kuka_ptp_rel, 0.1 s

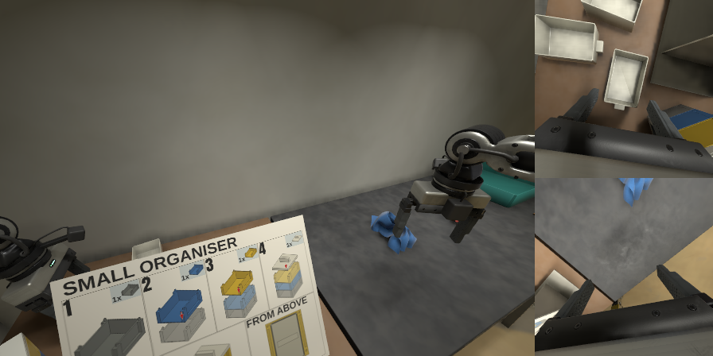R joints 109 69 -107 96 -85 88 39, 446 -389 1067, 5 -1 -100, -22 -98 0, 110. L joints 54 72 -62 92 -84 73 -58, 442 369 951, 10 -31 -95, -95 -30 0, 85. Torso joints 484. Base. Head -5 27. Camera 131 -8 1386, 88 -7 -46, -8 -100 0

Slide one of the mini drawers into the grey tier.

R: PTP_REL {A1 0.03, A2 0.09, A3 0.01, A4 0.09, A5 -0.02, A6 0.01, A7 0.01}
L: PTP_REL {A1 -1.17, A2 -0.82, A3 -0.48, A4 -0.70, A5 -0.65, A6 -1.59, A7 -0.29}
L: GRIP(99.1)
